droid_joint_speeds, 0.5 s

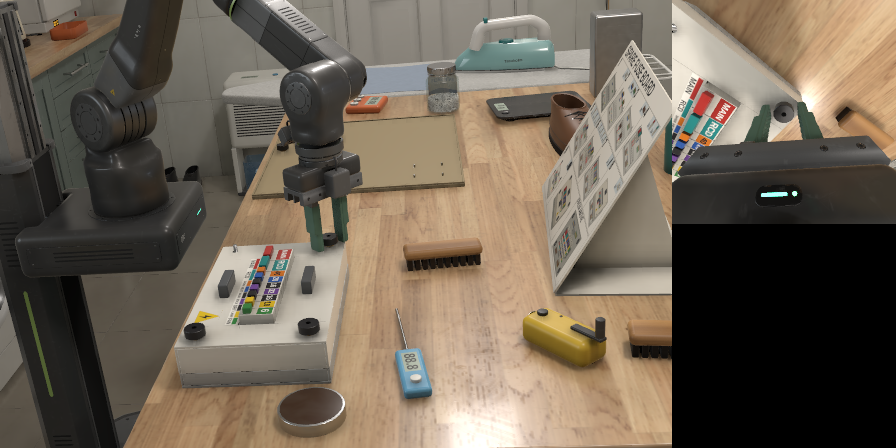R joints 32 44 80 0 56 -166, 482 -338 935, 0 0 -100, 71 70 0, 36. Torso joints 481. Base. Camera 652 -1546 1460, -12 92 -38, 99 9 -10

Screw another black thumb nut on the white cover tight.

[0.00, 0.00, -0.01, 0.00, 0.01, -0.01, 0.73, 0.000, 0.000, 0.000, 0.000]
